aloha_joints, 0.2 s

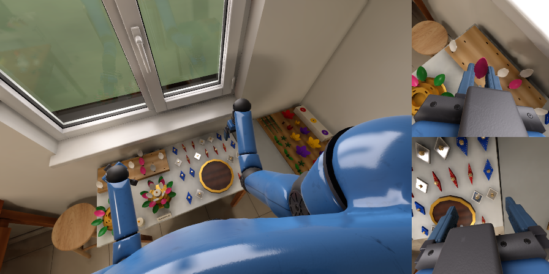R joints 16 18 90 0 -108 -16, 523 -341 964, 0 0 -100, 0 -100 0, 94. L joints 1 -3 105 -25 -69 40, 528 312 947, 51 40 -76, 62 -78 1, 24. Torso joints 791. Base. Camera 96 -23 1705, 52 -18 -83, -33 -94 0
[0.021, -0.059, 1.825, -0.431, -1.202, 0.695, 0.26, 0.275, 0.316, 1.576, 0.000, -1.892, -0.275, 1.00, 0.791, 0.000, 0.000, 0.000]

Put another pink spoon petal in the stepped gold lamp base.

[0.008, -0.068, 1.841, -0.568, -1.386, 0.991, 0.24, 0.275, 0.315, 1.577, 0.000, -1.893, -0.275, 1.00, 0.791, 0.000, 0.000, 0.000]
